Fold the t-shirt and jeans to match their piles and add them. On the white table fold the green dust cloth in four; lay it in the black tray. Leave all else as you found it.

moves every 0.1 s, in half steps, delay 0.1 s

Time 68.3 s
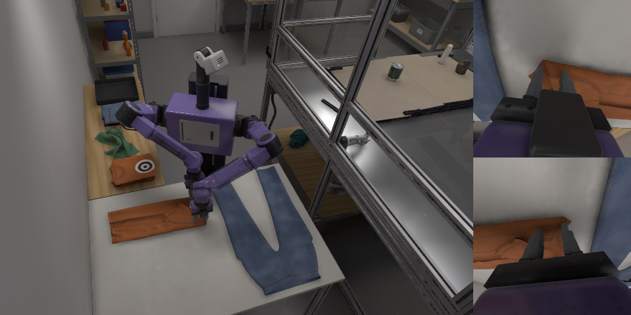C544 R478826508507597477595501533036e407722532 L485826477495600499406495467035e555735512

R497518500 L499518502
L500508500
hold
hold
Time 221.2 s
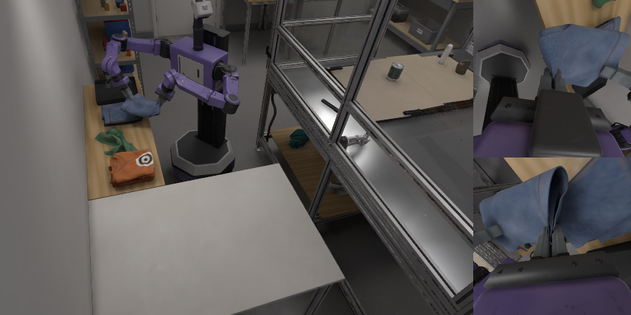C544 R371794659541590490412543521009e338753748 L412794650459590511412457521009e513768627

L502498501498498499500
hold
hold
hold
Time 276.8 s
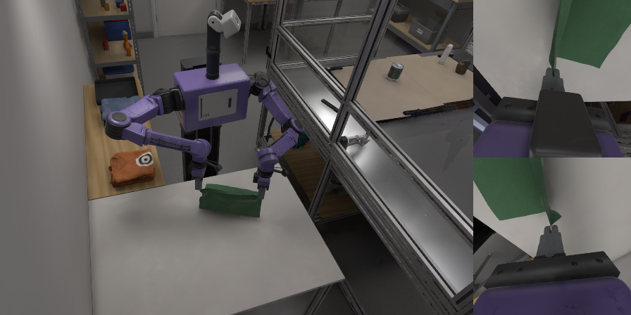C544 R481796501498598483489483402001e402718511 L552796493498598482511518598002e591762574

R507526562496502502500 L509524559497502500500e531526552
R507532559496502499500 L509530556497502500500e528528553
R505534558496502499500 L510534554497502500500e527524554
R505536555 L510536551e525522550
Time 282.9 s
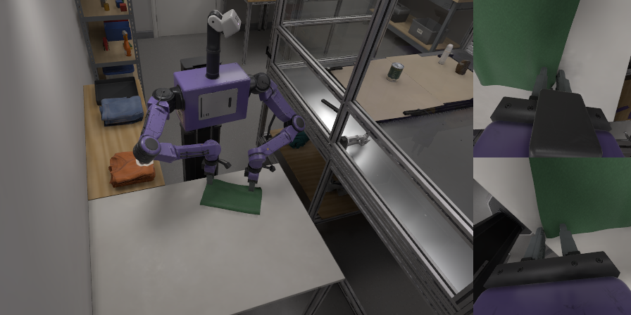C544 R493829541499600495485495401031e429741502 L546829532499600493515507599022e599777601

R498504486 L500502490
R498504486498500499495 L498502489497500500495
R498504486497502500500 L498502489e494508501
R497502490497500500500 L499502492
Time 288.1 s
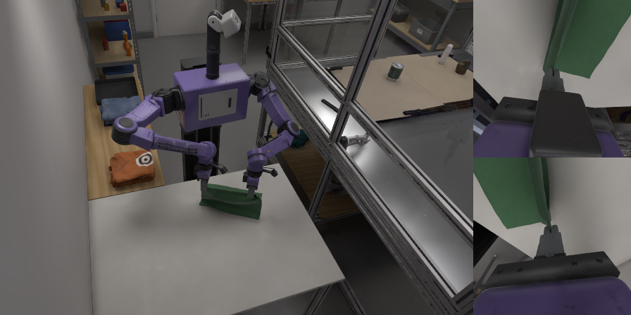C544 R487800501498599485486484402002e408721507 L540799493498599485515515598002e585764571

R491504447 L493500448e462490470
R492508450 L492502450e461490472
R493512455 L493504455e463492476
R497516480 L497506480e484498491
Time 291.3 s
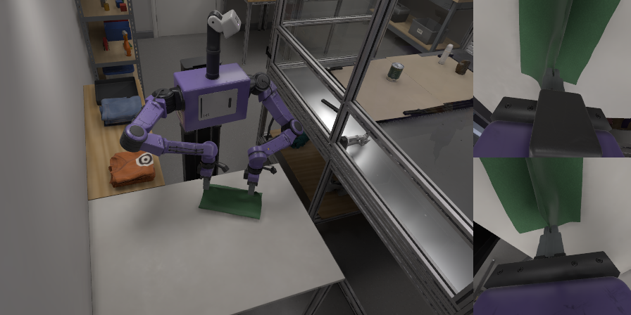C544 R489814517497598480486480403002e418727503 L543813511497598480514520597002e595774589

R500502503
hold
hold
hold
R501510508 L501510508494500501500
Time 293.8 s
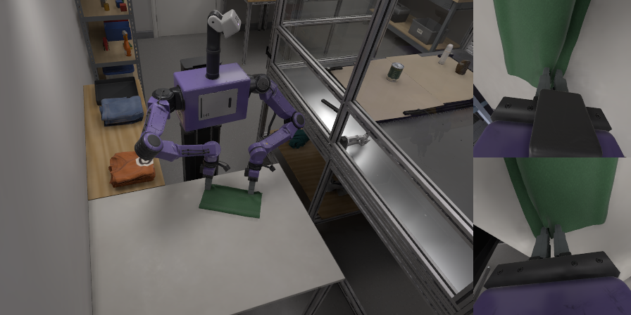C544 R491827528496596473486473405024e432735501 L545827523494590456513544589024e602779613

R503492520500500500514 L503490520500500500514e507498517
R503490520 L503488520
R503490520 L503488520
R503486517 L503484517
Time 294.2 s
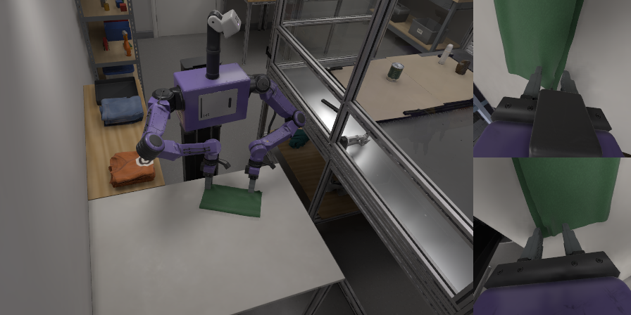C544 R491826532496596473486473405040e434735501 L545825527494590456513544589040e603778615

R502480514 L502478514
R501464508e499488502 L501464508
R502454504 L501454506
R500460500 L499462502e505492494
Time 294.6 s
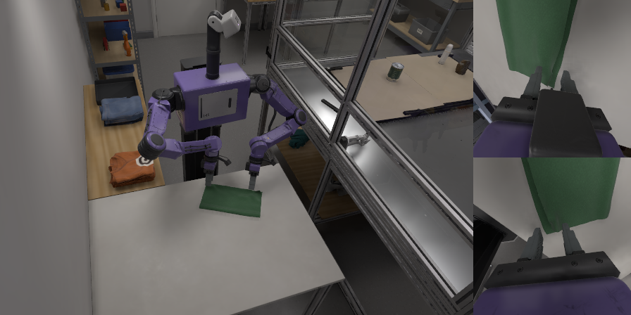C544 R492822534496596473486472405040e434733501 L546821529494590456513544589040e604776616

L499478502e502500497
hold
hold
hold
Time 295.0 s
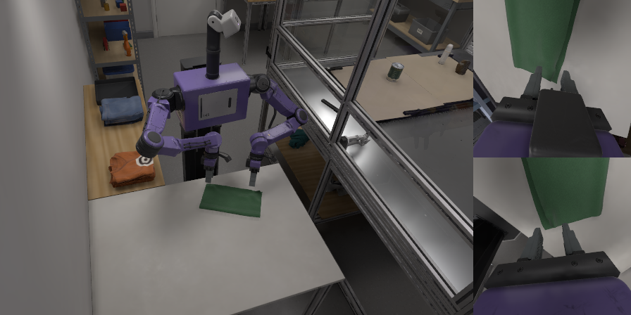C544 R492818534496596473486473405040e433732501 L546817529494590456513544589040e605776615

L496506495510502500500
L494510491520502497500
L492516487528502496500
R500500500 L492516487529502494497
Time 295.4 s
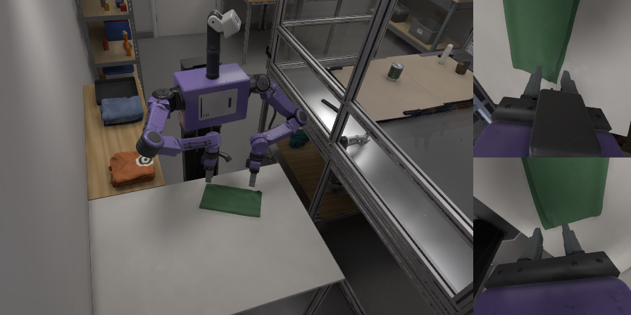C544 R492818534496596473486472405040e433732501 L545818528494592462514538591040e603776610

L494518488531502495500
L493516490529502494500e474504444
L494516488528502496500e471504444
L494516488528502496500e471502444
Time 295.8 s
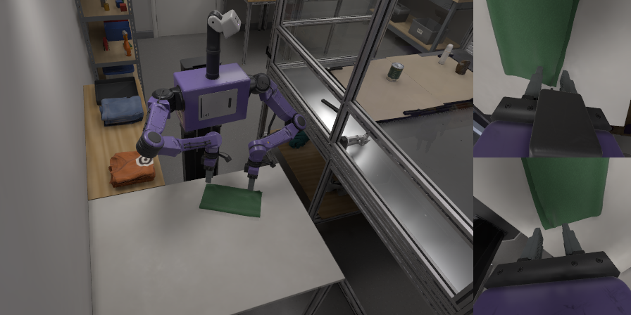C544 R492818534496596473486472405040e433732501 L544820526496597477516523596037e600776602

L494518488531502495500e472496443
L494518488528502496500e472494447
L494520491520502497500e477498464
L497526498e485506487
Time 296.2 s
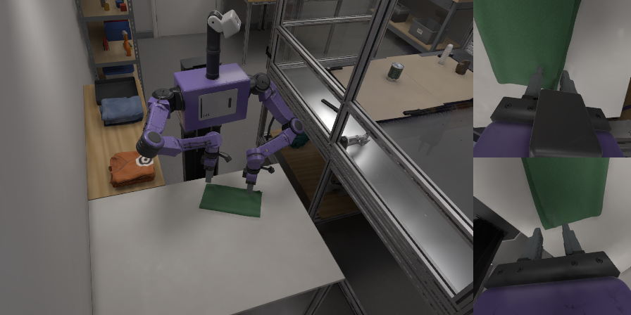C544 R492818534496596473486473405040e433732501 L543824524499600496518504598037e594776591

L499526502e490510500
L500524503
L500516500
L501512498500500500494
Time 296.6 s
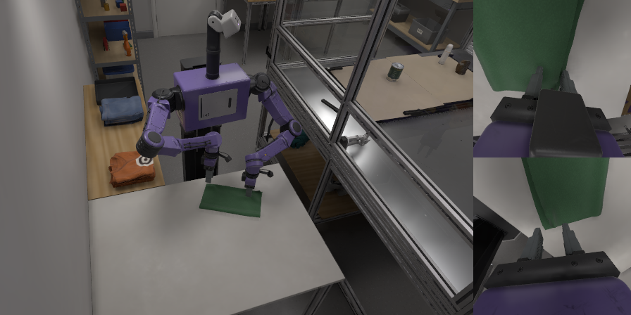C544 R492818534496596473486472405040e433732501 L543828524500600498518502598037e593778592

L498506496
L499502494500500500494
L499500492
L499500492500500500492
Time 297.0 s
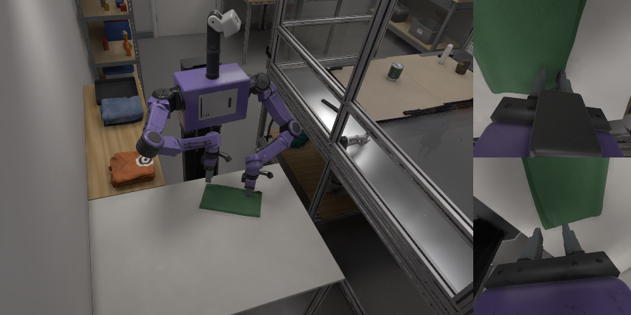C544 R492818534496596473486473405040e433732501 L542829523500600499518501598025e593778591

L499500492
L499500492500500500494
L497500490
L497500490500500500496
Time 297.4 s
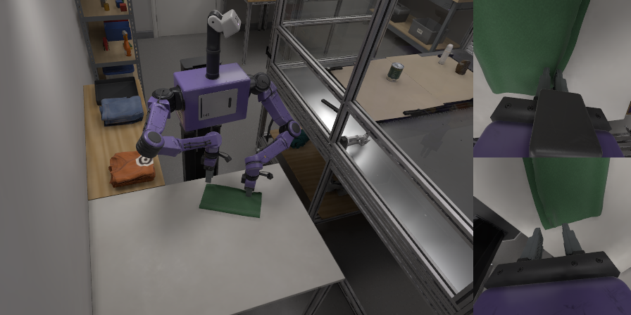C544 R492818534496596473486473405040e433732501 L542829522500600499518501598012e592778590

L497500490
L499502492
hold
hold
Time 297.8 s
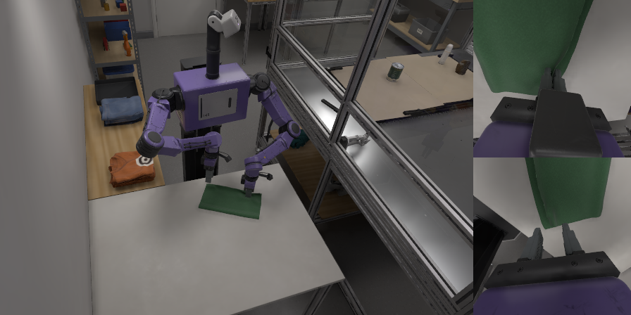C544 R492818534496596473486473405040e433732501 L542829521500600499518501598008e591777589

hold
L500502497500500500497
L499500494
hold
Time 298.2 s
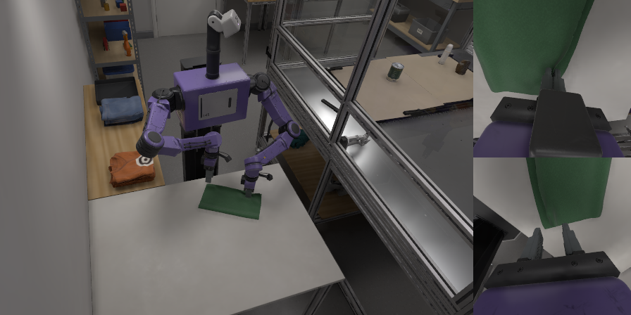C544 R492818534496596473486472405040e433732501 L542829520500600499518501598005e591777589

L501502496
L500502497
L500502497500500500490
hold
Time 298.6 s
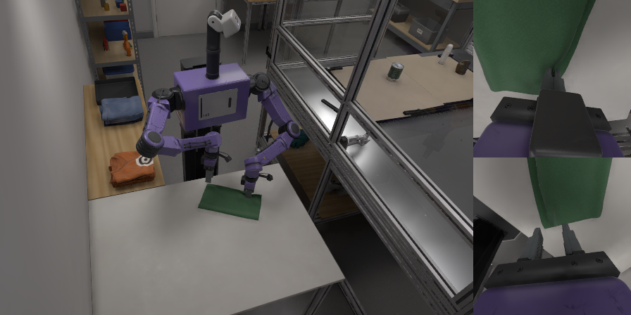C544 R492818534496596473486472405040e433732501 L542828519500600499518501598004e591777588

hold
L500498500
L500490497e498502499
L500486497
L500482497
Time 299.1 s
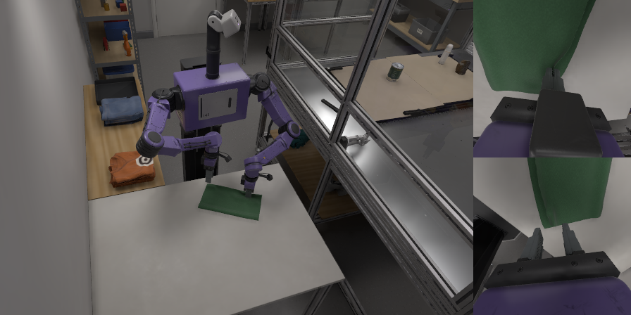C544 R492818534496596473486473405040e433732501 L542828519500600499518501598002e591777588

L500482497
L500480497
L500486497
hold
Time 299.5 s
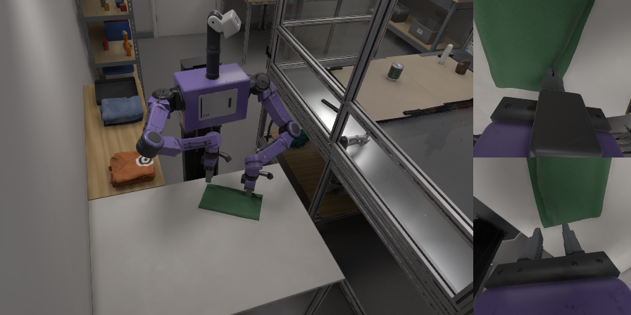C544 R492818534496596473486473405040e433732501 L542824519500600499518501598002e591776586

hold
hold
L500502503
L501506508
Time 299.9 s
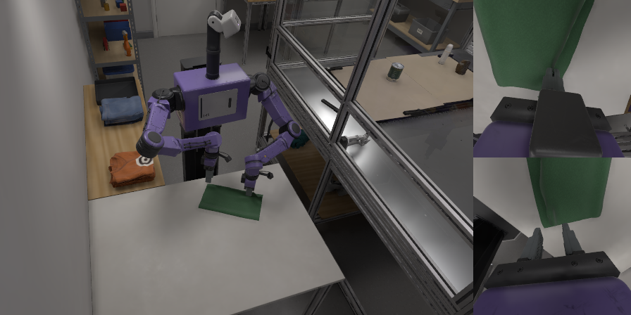C544 R492818534496596473486473405040e433732501 L542824518500600499518501598002e591775586

L502510511
L502512514
L504512515502500501500
L504512515
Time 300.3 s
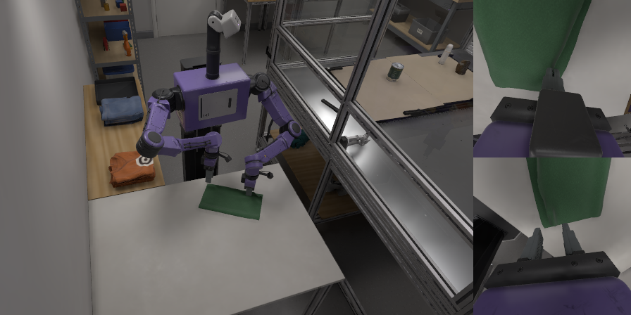C544 R492818534496596473486473405040e433732501 L542826520500600499518501598002e592776588

L504510515503500500500e501508513
L503510512
hold
hold
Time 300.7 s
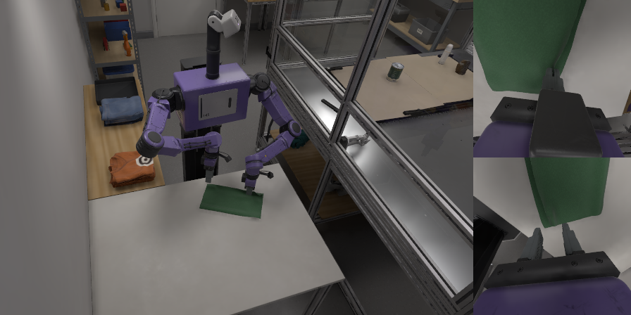C544 R492818534496596473486473405040e433732501 L543827523500600500518500598002e592777590

hold
hold
L500500500500500500510
L500500497500500500528
L499500492
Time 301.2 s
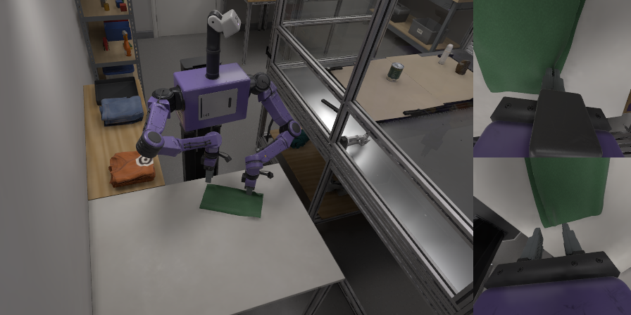C544 R492818534496596473486473405040e433732501 L543827523500600500518500598012e592777590

L497498488500500500526
L496498482
L495496479
hold
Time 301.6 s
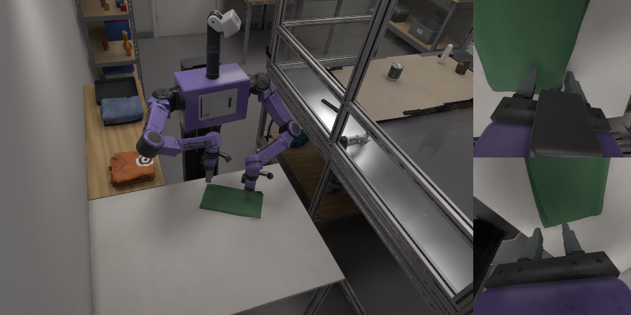C544 R492818534496596473486473405040e433732501 L542827520500600500518500598056e591777588

L497498490
hold
hold
hold
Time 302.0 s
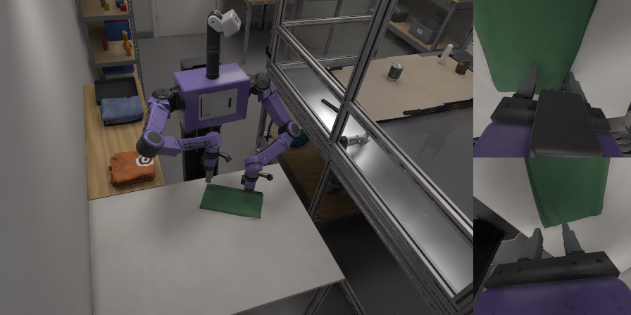C544 R492818534496596473486473405040e433732501 L542827519500600500518500598056e591776587

R498494489501516498500 L502490501500500500497
R496488478504530495500 L503480502
R493484468506540492500 L504470505e508492499
R495484466506544492500 L501470506500500500497
R493486465506544492500 L501470506
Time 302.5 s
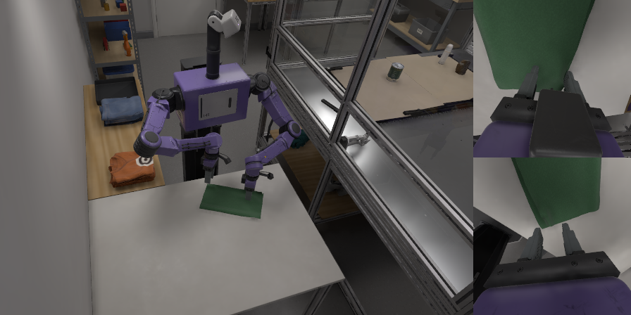C544 R491816531495597475473475407040e429732501 L542824519500600500518500598053e592775587

R495486466506544492500 L498472506500498500500
R495488466506544492500 L490472507500486500500
R495490466506544492500 L479472509500470500500e499488487
R495492466506544492500 L461472509498460499500e492488480
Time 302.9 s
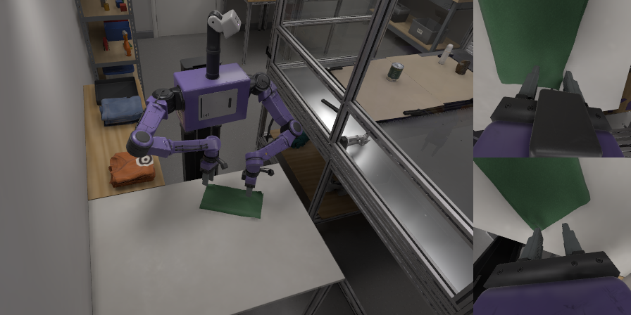C544 R490814525494598481446480418040e420733503 L541819520500600500514500599050e593773586

R493494465507544490500 L450472508498456499503e487488473
R493496465507544490500 L441476509498456499500e482488470
R492498467506544492500 L440480511498454499500e479488468
R493498468506544492500 L442484512500454500500e479488470
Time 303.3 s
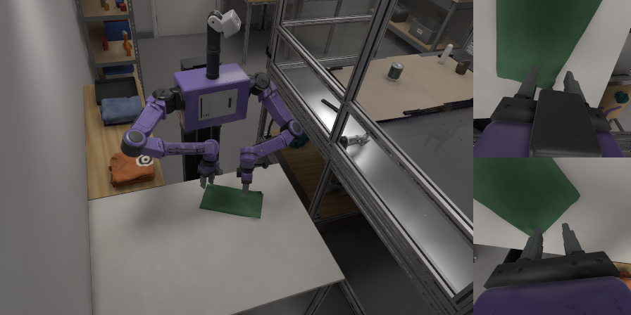C544 R489813519495599486426487434040e414735504 L533814522501600499489501599053e591771581

R495500466506544492500 L445488515500454500496e480490473
R495502466506544492500 L449492515500454500500e480490476
R495504466506542492500 L449494515498454499500e480490476
R495504466504542491500 L449496515498454499500e479490475
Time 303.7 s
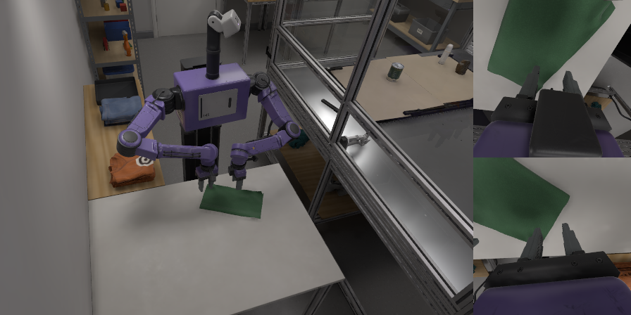C544 R488813514496599491412492453040e410736506 L525813524502600499466502594049e588770577

R495506466506544492500 L449498515498456499500e478492476
R494506464506544492500 L449498515498456499500e476492475
R494508461506544492500 L451500516498456499496e475492477
R492508460506544492500 L451502516498454499500e472494477
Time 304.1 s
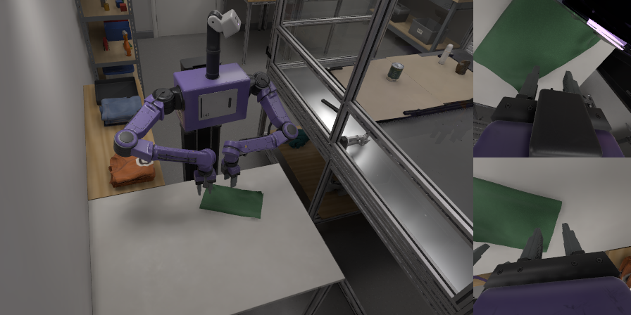C544 R487813508499600495403498476040e406739507 L516812526503600498442503582049e584768573

R492508460504544491500 L449504515498454499500
R495508466504544491500 L449506515498454499500
R496508475506542492500 L449506515499454502500
R498508486505528494500 L449508515499456502500e467496481
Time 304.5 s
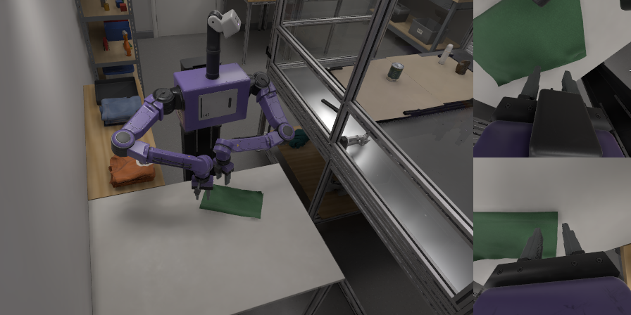C544 R486815501504600498400504505040e403741509 L507813529505600498421505561045e578766568

R499508494 L452508515497456500496e466500483
L451512516498456499500e458502482
R500504500 L449514515498454499500e460500483
R500504500 L449516515500454500500e460498483
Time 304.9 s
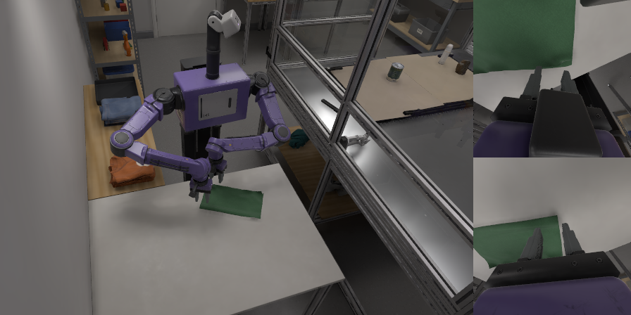C544 R486816500506600499401506515040e402742510 L498815532505600498408505538041e572766565

L452516515498456499500e462500487
L467512511500470500500
hold
hold
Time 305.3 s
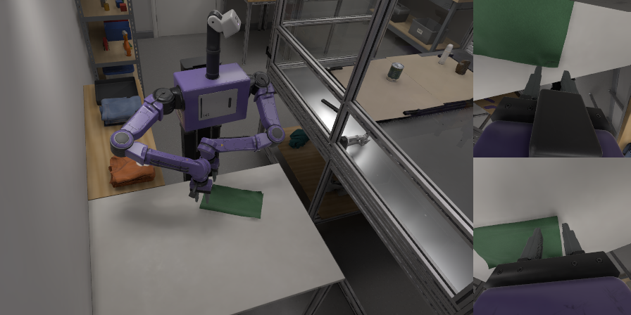C544 R486817499506600499401506514040e402742510 L491817534506600499402506517041e567766563

hold
hold
R502516494500502500500 L504514491
R504530491 L506530482
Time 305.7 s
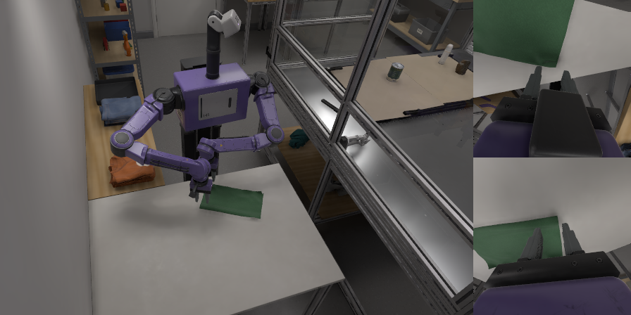C544 R486817499506600499401506514040e402742510 L491817534506600500401506515041e567766563

R504542491 L507542480
R504544495 L504544488e495526514
R501540498 L502540497
R499536502 L500536503
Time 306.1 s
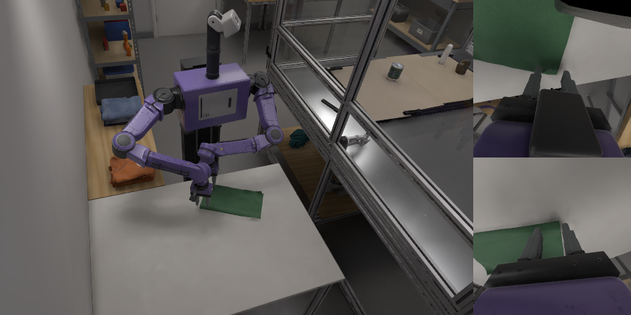C544 R487823498506600499401506515040e404744509 L492823531506600500401506515041e566768564

R499528502 L502528501
R500524500 L500524500
R500518500 L501516498
L500510500
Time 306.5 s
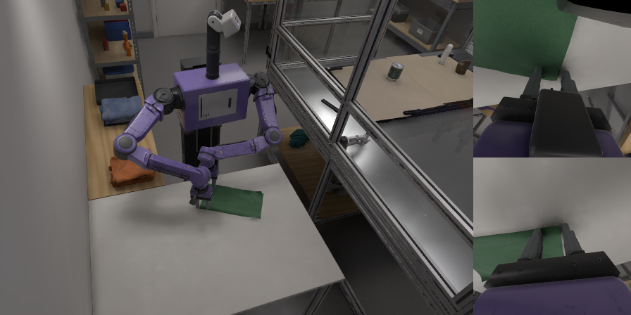C544 R487829498506600499401506515040e405747509 L492829531506600500401506515041e565771566

R500506500
hold
hold
R503506500501500498495 L502506501500500500494
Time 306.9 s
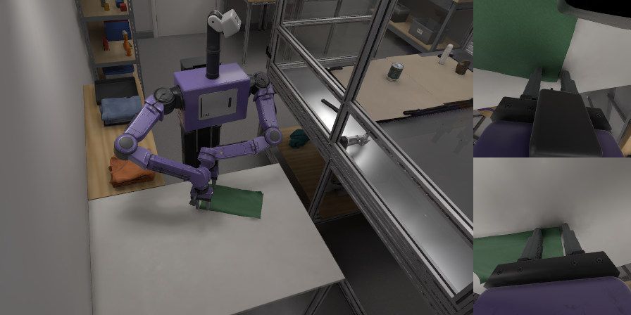C544 R487829498505600499401505515040e405747509 L492829531505600499401505515041e565771566

R506506499500500497490 L504506501500500500489
R511504498500500497500 L507506500
R514504498500500497492 L511504498501500498493
R517504497 L514504498
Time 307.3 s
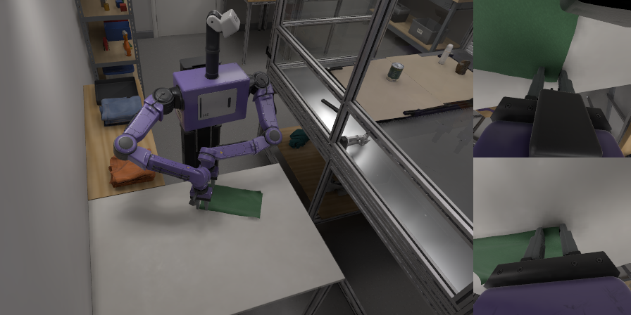C544 R486829498505600499401506515024e405747509 L492829531505600499401505515025e566772566

R514504498500500497493 L512504497500500497495
R511504498 L511504498e502504504
R510504497500500497500 L508504499500500497500e500504503
L508504499500500497500e500504503
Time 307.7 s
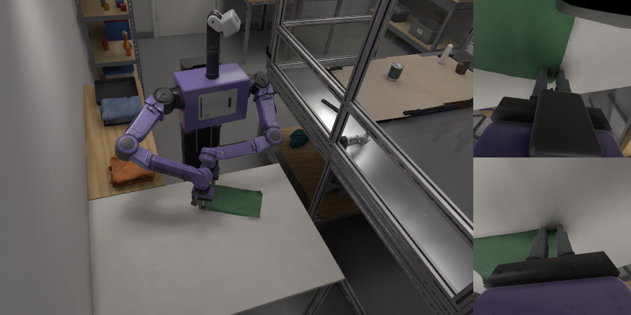C544 R488829498506600499401506515020e406747509 L494829531506600499401506515021e567772567

R508504499500500497500
R507504497500500497490
hold
R503504500500500497507 L506504499
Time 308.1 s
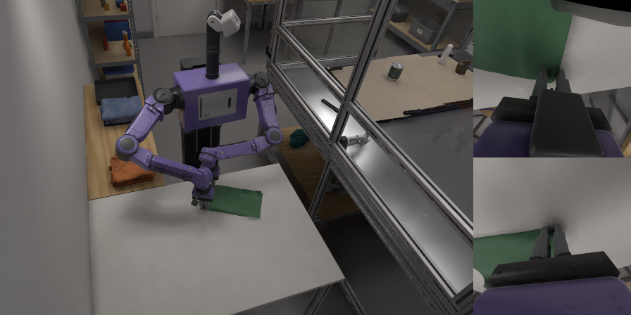C544 R489829498507600499401507515013e406747509 L494829531506600499401507515021e567772567

hold
R500504500500500500500
hold
R500504500500500500494 L504504498501500498493
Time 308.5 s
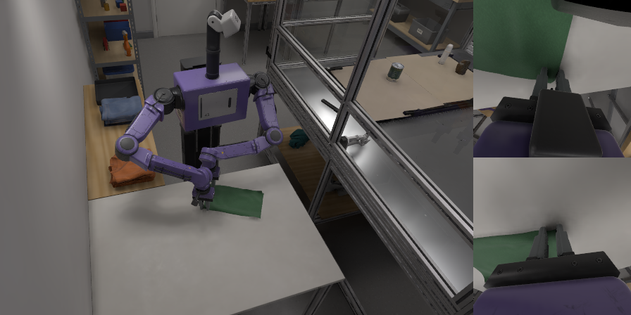C544 R489829498508600499401508515019e406747509 L494829531506600499401507515021e567772567

L506504499500500497500
R503504500500500497490 L506504499501500496495
R506504499499500494500 L508504499499500494500
R507504497499500494490 L508504499499500494496
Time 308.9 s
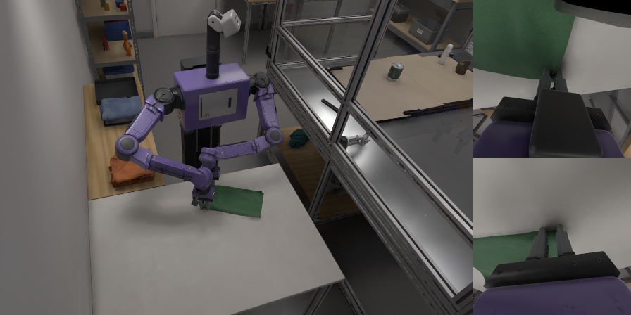C544 R489829498508600498401508515020e406747509 L494829531508600499401508515011e567771567

R510504497499500492491 L511504498497500493500
R510504497499500492493 L511504498499500492500
R508504499499500492494 L511504498499500492500
R508504499500500493494 L510504497500500490500
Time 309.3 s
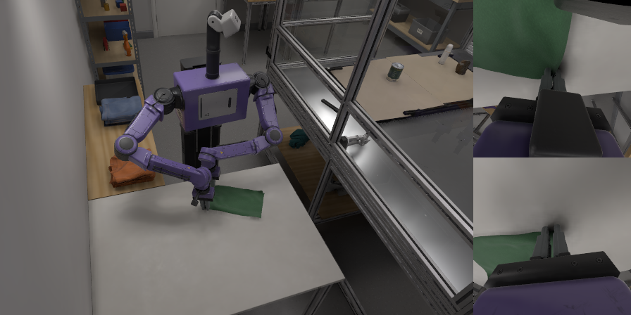C544 R491829498513599498402513515011e405748510 L496829531512599498402512515007e566770565

R506504499499500494494 L510504497
R506504499500500497495
L508504499
hold
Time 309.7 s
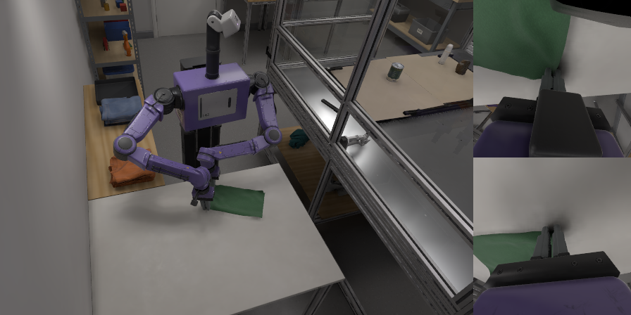C544 R491829497516599497402516515010e404748510 L496829531515599498402515515006e565769565

hold
R506494499 L511492498
R512482497 L518480496e513492499
R522468496 L524464495500500500495e521486498
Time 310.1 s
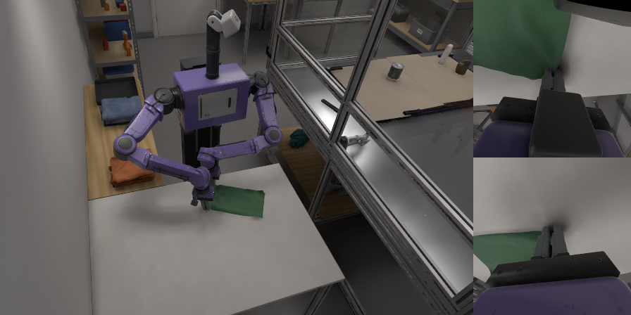C544 R492828497516599497402516515005e404748510 L497828531515599498402515515005e566769565

R525458496 L525456496e524482498
R524456498 L522456496
R520460497 L521462498
R513476499 L513476499
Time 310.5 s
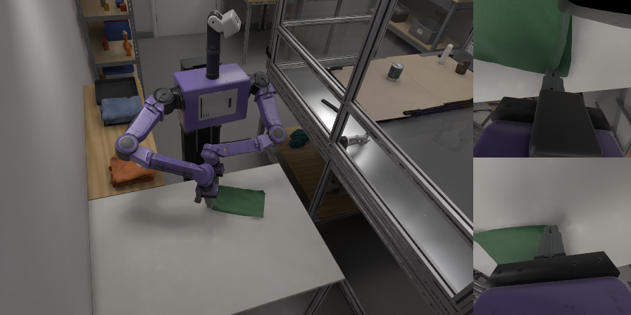C544 R496821497515599497402516515002e406746508 L501822530515599498402515515002e570766564

hold
R502496501
hold
hold
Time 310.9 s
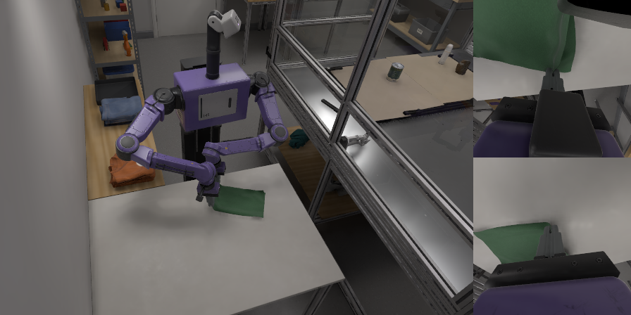C544 R497819497515599497402516515002e407745508 L502819530515599498402515515002e571764564

R500500500 L500500500
hold
R500504500 L498506499500500503500
R499508502 L496512499
R496512502 L494522501501498506500
R494512501 L493526500501496508500e501526516
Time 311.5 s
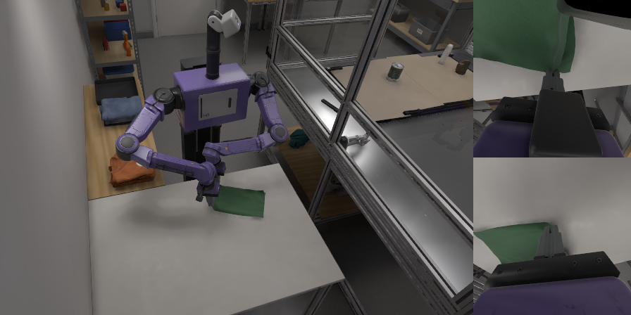C544 R497820497515599497402516515002e407745508 L502820530514599498402514515002e571765564

R494514501 L493528500502496511500e503530520
R494514501 L493528500501496513500e503530520
R496512502 L493526500500496510500e503524517
R496510502 L493522500501496508511
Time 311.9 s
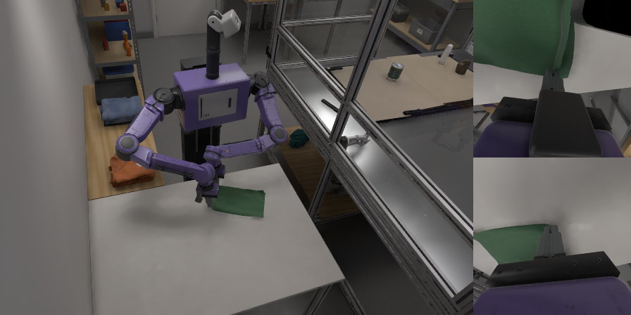C544 R496822497515599497402516515002e407746508 L501825530509600499401509513002e571769567

L493514500501498506500
L493508500500500503512
L493502500499500502500
L493500503499500502513
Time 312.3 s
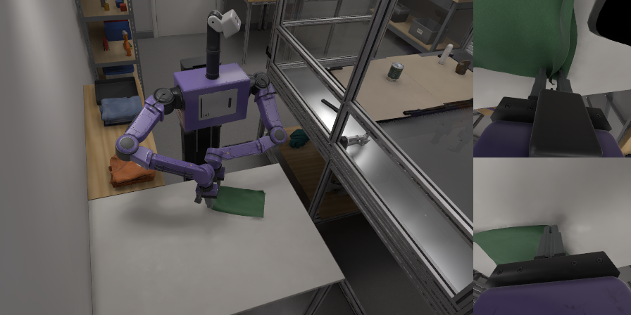C544 R495823497516599497402516515002e407746508 L499828529505600500401505512025e571771568

L493500503
L493500503
L494500501502500501500
hold
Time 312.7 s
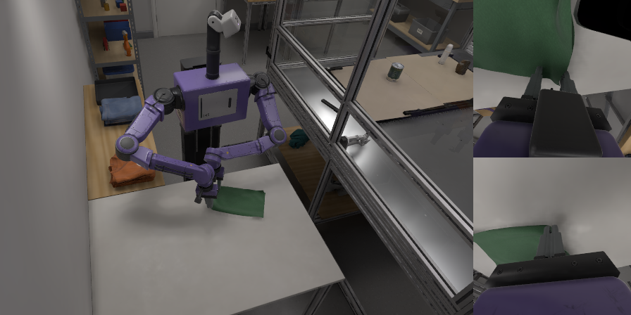C544 R495823497515599497402516515002e407746508 L498828530504600499401505512038e571771568

hold
hold
L500504500
L500508500
